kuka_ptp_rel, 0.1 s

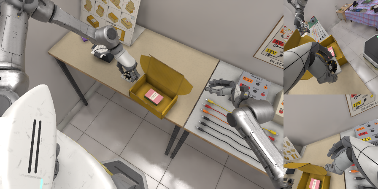R joints 47 74 -58 114 81 -25 84, 649 -208 1015, -7 88 -48, 95 -9 -31, 24, tips 15 31 134, 25 71 135, 7 71 135, -11 43 72. L joints 91 62 -125 99 -21 29 84, 552 174 920, -1 1 -100, 3 100 1, 55, tips 13 -15 134, 26 -86 135, 7 -86 135, -11 -47 60. Torso joints 754. Base. Camera 122 -209 1751, 40 28 -88, 55 -84 -2

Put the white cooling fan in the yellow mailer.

R: PTP_REL {A1 -0.01, A2 0.01, A3 0.00, A4 0.04, A5 -0.07, A6 0.00, A7 0.07}
R: GRIP(23.7)
L: PTP_REL {A1 0.53, A2 -2.50, A3 0.34, A4 -0.13, A5 0.27, A6 -1.32, A7 1.36}
L: GRIP(40.5)
